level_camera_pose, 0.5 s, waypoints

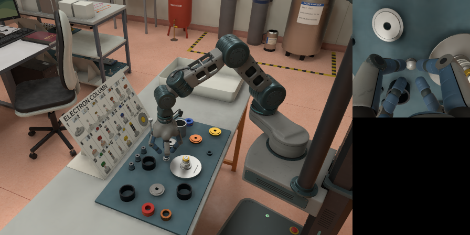R -41 827 891, 0 100 0, 12 0 -99, 31, tips 0 -25 157, 25 0 157, 0 24 157, -25 0 157. Camera 890, 0 59 80, 100 0 0
R490707473500600500512500401031t500500500i500500500m500500500r500500500

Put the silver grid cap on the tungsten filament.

R490715473500600500512500401021t500505500i496500500m500495500r505500500
